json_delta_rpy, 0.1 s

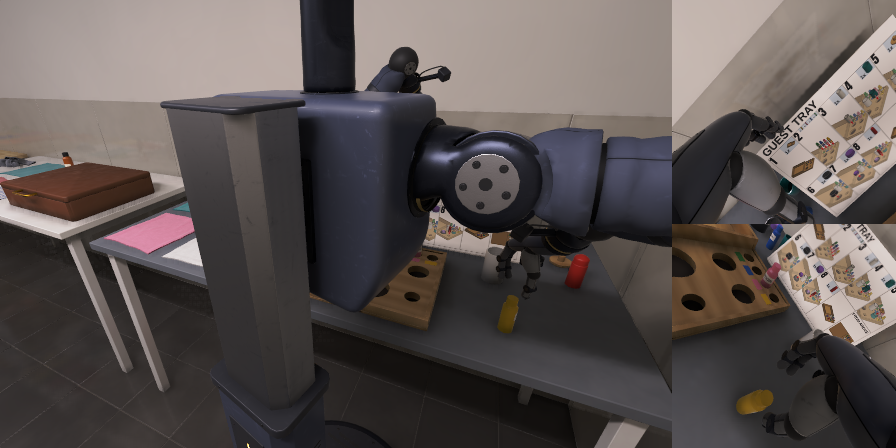R 343 -253 127, 0 0 -100, 73 69 0, 54, tips 15 12 125, 24 81 126, 7 82 126, -10 40 66, -21 39 59. L 603 101 352, 0 0 -100, -100 0 0, 96, tips 15 12 123, 21 -106 124, 4 -106 125, -13 -107 122, -28 -104 102. Base. Camera -320 -293 534, 71 55 -43, 61 -80 -2

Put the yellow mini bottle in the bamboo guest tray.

{"right": {"position": {"x": 0.4, "y": -0.5, "z": -0.3}}}
